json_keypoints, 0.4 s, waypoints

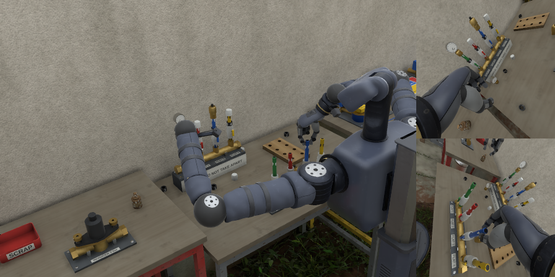R 386 -40 231, 0 -1 -100, 57 82 -1, 4, tips 15 33 124, 16 58 125, 7 45 63, -10 43 55, -22 42 51. L 500 393 253, 0 0 -100, -87 50 0, 16, tips 15 -25 124, 15 -69 125, 6 -43 74, -10 -40 66, -21 -39 60. Base. Camera -756 1034 1173, 75 -42 -50, -53 -85 -8
{"right": {"points": [385.7, -38.5, 350.9, 379.6, -49.5, 230.9, 393.1, -30.3, 230.8], "thumb": [15.2, 33.0, 123.8], "index": [16.3, 57.8, 124.9], "middle": [6.6, 45.3, 62.9], "ring": [-10.2, 43.4, 55.5], "little": [-22.1, 42.0, 50.9]}, "left": {"points": [500.4, 393.5, 373.4, 484.6, 402.4, 253.4, 516.0, 384.3, 253.4], "thumb": [15.1, -25.0, 123.9], "index": [15.2, -69.0, 125.1], "middle": [6.2, -43.4, 73.9], "ring": [-9.8, -39.8, 65.9], "little": [-21.5, -38.8, 59.6]}, "base": [0.0, 0.0, 0.000]}

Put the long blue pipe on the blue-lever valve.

{"right": {"points": [385.9, -39.9, 344.3, 379.0, -50.3, 224.2, 394.0, -29.1, 224.4], "thumb": [15.5, 30.9, 123.7], "index": [16.0, 60.4, 125.0], "middle": [6.5, 44.0, 63.2], "ring": [-10.4, 42.8, 55.7], "little": [-21.7, 42.1, 51.0]}, "left": {"points": [500.4, 393.0, 373.0, 485.0, 402.2, 253.0, 515.8, 384.4, 253.0], "thumb": [15.2, -24.8, 124.0], "index": [15.1, -68.8, 125.0], "middle": [6.6, -43.5, 74.2], "ring": [-9.8, -39.7, 65.8], "little": [-21.3, -38.7, 59.7]}, "base": [0.1, 0.0, 0.000]}
